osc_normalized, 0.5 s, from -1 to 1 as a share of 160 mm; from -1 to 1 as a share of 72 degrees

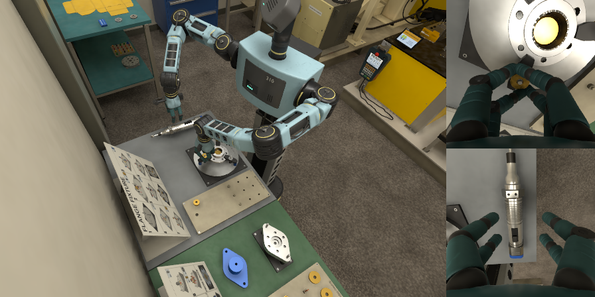R 318 -349 100, 0 0 -100, -36 -93 0, 59, tips 19 -38 131, 19 38 131, -19 37 131, -19 -38 131. L 366 -78 61, 0 0 -100, -22 98 0, 0, tips 20 -1 128, 19 -11 132, -19 3 126, -19 11 133. Base. Camera 845 427 1079, -45 -38 -81, -69 72 5

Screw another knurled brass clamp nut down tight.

[0.000, 0.000, 0.000, 0.000, 0.000, 0.000, -0.06, 0.000, 0.000, 0.000, 0.000, 0.000, 0.000, 0.000, 0.000, 0.000, 0.000, 0.000, 0.000, -0.002, 0.002, 0.001, 0.000, 0.000, 0.000, 0.64, 0.005, 0.147, 0.032, 0.000, -0.175, 0.050, 0.000, -0.169, 0.053, 0.000, 0.168, 0.055, 0.000, 0.000, 0.000]
